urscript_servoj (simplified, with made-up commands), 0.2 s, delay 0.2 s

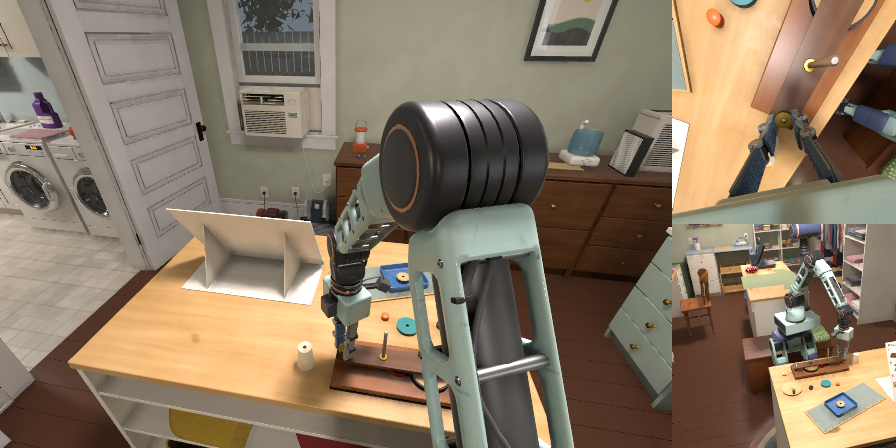R joints -10 28 2 111 0 41 74, 472 92 78, 0 1 -100, -88 -47 0, 25. Torso joints 385. Base. Camera 9 132 685, 85 -4 -52, -4 -100 0
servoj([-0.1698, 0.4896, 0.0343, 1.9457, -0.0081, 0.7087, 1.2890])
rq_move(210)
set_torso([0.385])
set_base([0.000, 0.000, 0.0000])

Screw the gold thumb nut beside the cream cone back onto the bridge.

servoj([-0.1861, 0.4911, 0.0202, 1.9430, -0.0054, 0.7122, 1.3282])
rq_move(230)
set_base([0.000, 0.000, -0.0001])
